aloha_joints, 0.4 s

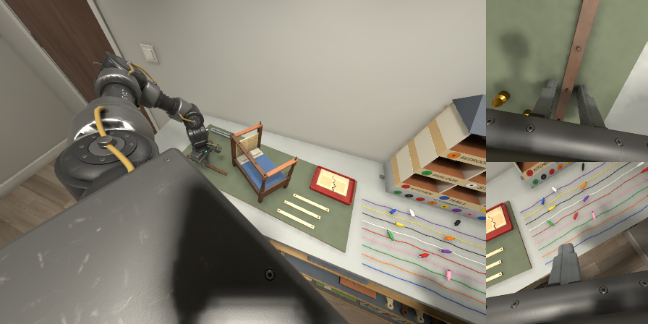R joints 116 55 -125 138 -58 -33 -20, 488 -320 1095, 57 6 -82, 9 -100 -1, 0. L joints 76 75 -125 97 -42 -9 -143, 328 561 824, 0 0 -100, -95 -31 0, 32. Torso joints 844. Base. Head 46 53. Camera 102 54 1532, 42 43 -80, 72 -69 0
[1.331, 1.313, -2.182, 1.696, -0.737, -0.151, -2.490, 0.29, 2.033, 0.963, -2.187, 2.409, -1.019, -0.571, -0.357, 0.00, 0.844, 0.000, 0.000, 0.000, 0.804, 0.926]

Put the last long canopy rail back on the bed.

[1.330, 1.313, -2.182, 1.696, -0.737, -0.151, -2.490, 0.00, 2.033, 0.963, -2.188, 2.409, -1.020, -0.572, -0.356, 0.00, 0.844, 0.000, 0.000, 0.000, 0.804, 0.926]
